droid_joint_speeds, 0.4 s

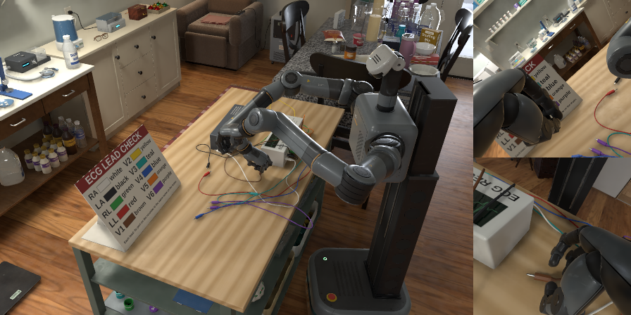R joints 94 35 -112 64 -47 93 57, 504 -103 38, 3 -32 -95, -96 26 -12, 11, tips 17 27 107, 26 66 109, 6 44 75, -13 40 67. L joints 81 80 -60 116 84 -54 31, 615 140 294, 16 -10 -98, -84 51 -19, 0, tips 16 -42 121, 24 -53 125, 6 -51 124, -13 -52 121. Torso joints 570. Base. Camera 533 1398 1129, 4 -82 -57, -100 -4 0

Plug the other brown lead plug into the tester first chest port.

[-0.07, -0.05, -0.01, -0.10, 0.03, 0.00, 0.01, 0.88, 0.000, 0.000, 0.000, 0.000, 0.000, 0.000, 0.000, 0.000, 0.000, 0.000, 0.000, 0.000, 0.00, -0.01, 0.00, -0.01, 0.00, 0.00, 0.00, 1.00, 0.000, 0.000, 0.000, 0.000, 0.000, 0.000, 0.000, 0.000, 0.000, 0.000, 0.000, 0.000, 0.000, 0.000, 0.000, 0.000]
